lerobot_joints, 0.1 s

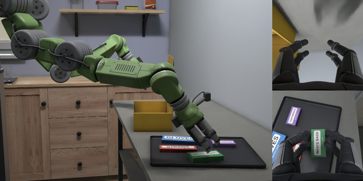R joints 26 30 37 19 42 -68 65, 728 -418 58, 58 10 -81, 16 -99 0, 43, tips 18 -31 146, 18 28 146, -18 27 146, -18 -27 146. L joints 12 -7 36 93 45 -104 -75, 599 255 135, 61 -9 -79, 14 99 0, 52, tips 18 34 147, 18 -34 147, -18 -34 147, -18 34 147. Torso joints 690. Base. Camera 450 -1423 402, 5 98 -18, 100 -5 0
{"right_j1.pos": 26.0, "right_j2.pos": 30.3, "right_j3.pos": 37.1, "right_j4.pos": 18.8, "right_j5.pos": 42.3, "right_j6.pos": -67.5, "right_j7.pos": 65.3, "right_grip.pos": 34, "right_thumb_x.pos": 18.4, "right_thumb_y.pos": -31.3, "right_thumb_z.pos": 146.5, "right_index_x.pos": 18.4, "right_index_y.pos": 28.1, "right_index_z.pos": 146.0, "right_middle_x.pos": -18.4, "right_middle_y.pos": 27.3, "right_middle_z.pos": 146.2, "right_ring_x.pos": -18.4, "right_ring_y.pos": -27.4, "right_ring_z.pos": 146.1, "left_j1.pos": 12.4, "left_j2.pos": -6.6, "left_j3.pos": 36.3, "left_j4.pos": 92.8, "left_j5.pos": 45.4, "left_j6.pos": -104.4, "left_j7.pos": -74.5, "left_grip.pos": 41, "left_thumb_x.pos": 18.4, "left_thumb_y.pos": 34.2, "left_thumb_z.pos": 146.8, "left_index_x.pos": 18.4, "left_index_y.pos": -34.0, "left_index_z.pos": 146.7, "left_middle_x.pos": -18.4, "left_middle_y.pos": -34.0, "left_middle_z.pos": 146.7, "left_ring_x.pos": -18.4, "left_ring_y.pos": 34.1, "left_ring_z.pos": 146.7, "t1.pos": 690.1, "forward.pos": 0.0, "left.pos": 0.0, "turn_left.pos": 0.0}

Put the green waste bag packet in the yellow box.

{"right_j1.pos": 26.0, "right_j2.pos": 32.6, "right_j3.pos": 33.5, "right_j4.pos": 17.9, "right_j5.pos": 42.5, "right_j6.pos": -65.5, "right_j7.pos": 63.2, "right_grip.pos": 37, "right_thumb_x.pos": 18.4, "right_thumb_y.pos": -30.2, "right_thumb_z.pos": 146.3, "right_index_x.pos": 18.4, "right_index_y.pos": 31.4, "right_index_z.pos": 146.5, "right_middle_x.pos": -18.4, "right_middle_y.pos": 31.1, "right_middle_z.pos": 146.8, "right_ring_x.pos": -18.4, "right_ring_y.pos": -31.2, "right_ring_z.pos": 146.7, "left_j1.pos": 12.4, "left_j2.pos": -6.6, "left_j3.pos": 36.3, "left_j4.pos": 92.8, "left_j5.pos": 45.3, "left_j6.pos": -104.3, "left_j7.pos": -74.5, "left_grip.pos": 41, "left_thumb_x.pos": 18.4, "left_thumb_y.pos": 34.1, "left_thumb_z.pos": 146.7, "left_index_x.pos": 18.4, "left_index_y.pos": -33.9, "left_index_z.pos": 146.9, "left_middle_x.pos": -18.4, "left_middle_y.pos": -33.9, "left_middle_z.pos": 146.9, "left_ring_x.pos": -18.4, "left_ring_y.pos": 33.9, "left_ring_z.pos": 146.9, "t1.pos": 690.1, "forward.pos": -0.1, "left.pos": 0.0, "turn_left.pos": 0.0}
